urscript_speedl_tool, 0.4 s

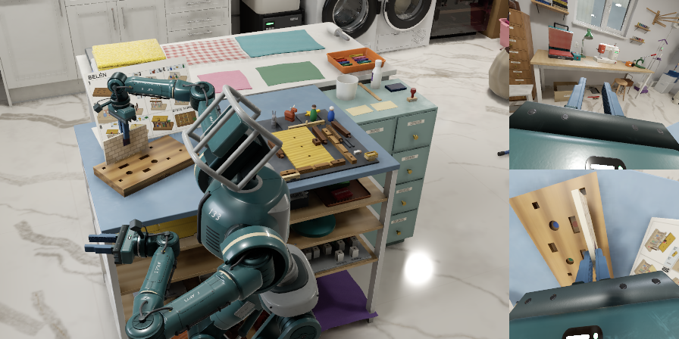R -471 1090 1876, 0 100 0, -69 0 72, 7. L -437 1049 1221, -100 0 4, 4 1 100, 30. Base. Camera 1225, 0 55 83, 100 0 0

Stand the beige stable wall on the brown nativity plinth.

speedl(in_tool([0.000, 0.000, 0.021, 0.00, 0.00, 0.00]), a=5) # right
rq_move(254) # right
speedl(in_tool([0.000, 0.000, 0.000, 0.00, 0.00, 0.00]), a=5) # left
rq_move(184) # left
set_base([0.000, 0.000, 0.000])
